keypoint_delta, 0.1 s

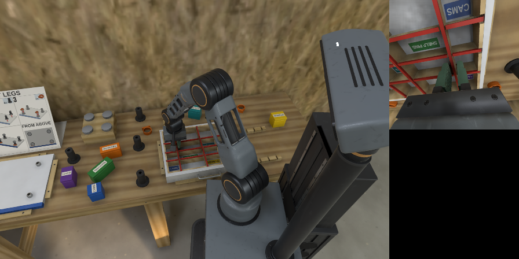R -93 888 749, 0 100 1, -98 0 -18, 15. Base. Camera 957, -1 73 69, 100 1 0

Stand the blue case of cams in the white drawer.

R478463485539500499459500499 B500500500
